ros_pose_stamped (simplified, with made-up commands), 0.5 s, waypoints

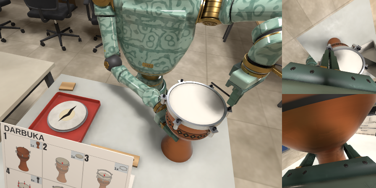R 486 221 129, 63 77 -10, 77 -63 0, 82. L 480 322 345, 0 0 -100, 73 -68 0, 4. Base. Camera 895 110 732, -68 -12 -72, -23 97 5
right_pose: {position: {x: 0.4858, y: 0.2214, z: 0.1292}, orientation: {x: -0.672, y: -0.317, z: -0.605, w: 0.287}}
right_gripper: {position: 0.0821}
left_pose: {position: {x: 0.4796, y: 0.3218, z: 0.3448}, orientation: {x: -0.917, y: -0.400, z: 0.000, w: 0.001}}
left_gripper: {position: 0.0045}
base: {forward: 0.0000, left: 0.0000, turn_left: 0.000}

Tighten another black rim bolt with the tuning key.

right_pose: {position: {x: 0.4859, y: 0.2216, z: 0.1292}, orientation: {x: -0.671, y: -0.318, z: -0.604, w: 0.288}}
right_gripper: {position: 0.0716}
left_pose: {position: {x: 0.4796, y: 0.3228, z: 0.3436}, orientation: {x: -0.938, y: -0.347, z: 0.003, w: 0.002}}
left_gripper: {position: 0.0000}
base: {forward: 0.0000, left: 0.0001, turn_left: 0.000}
